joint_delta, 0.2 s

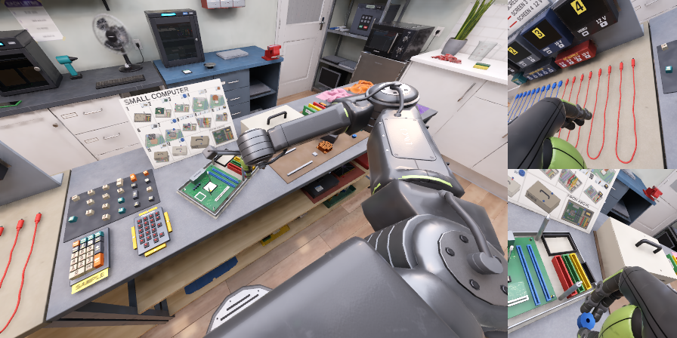R joints 98 50 -104 131 -127 92 -72, 429 -195 144, 0 0 -100, 91 -42 0, 13, tips 15 32 124, 24 60 126, 6 59 125, -11 43 56, -22 42 51. L joints -11 67 40 129 55 -104 48, 349 470 219, 0 0 -100, -82 -57 1, 96, tips 15 12 123, 21 -106 124, 4 -106 125, -13 -107 122, -28 -104 102. Torso joints 463. Base. Head -28 48. Camera 91 -35 571, 59 -32 -74, -47 -88 0

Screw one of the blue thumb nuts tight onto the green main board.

R500501500500500499499487t502517495i498490497m499494497r500500500l501499500 L500501499501500500501500r500500500 B505547480
